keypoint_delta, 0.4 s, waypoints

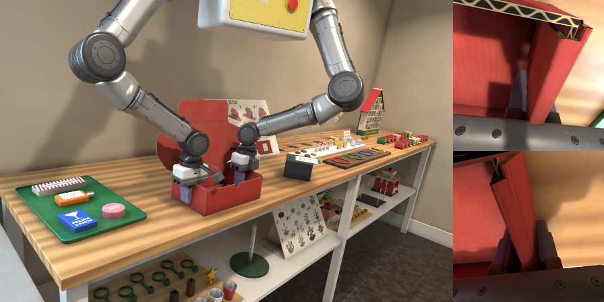R 97 385 1046, -3 100 -3, 72 4 70, 22. L -72 392 884, 0 100 0, -71 0 -70, 9. Base. Camera 1281, 3 26 97, 99 -11 0

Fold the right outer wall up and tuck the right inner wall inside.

R506497507512500511493498492 L500507501506500506494500493 B500500500
